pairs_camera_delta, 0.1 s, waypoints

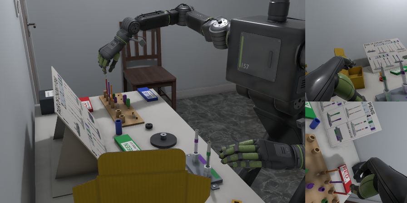R -201 -139 1391, -24 78 58, -66 30 -69, 6, tips 15 32 124, 15 62 125, 7 44 75, -10 41 66, -21 39 60. L 224 158 830, -72 44 54, 70 48 53, 96, tips 15 12 123, 21 -106 124, 4 -106 125, -13 -107 122, -28 -104 102. Base. Camera 600, -1 -92 -40

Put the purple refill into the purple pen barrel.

R: position x=+2 y=+40 z=+18 grip=-1 thumb thumb_x=-1 thumb_y=-1 thumb_z=+0 index index_x=+0 index_y=+0 index_z=+0 middle middle_x=+0 middle_y=+0 middle_z=+0 ring ring_x=+0 ring_y=+0 ring_z=+0 little little_x=+0 little_y=+0 little_z=-1 | L: position x=+0 y=+1 z=-1 | base forward=+0 left=+0 turn_left=+0.0
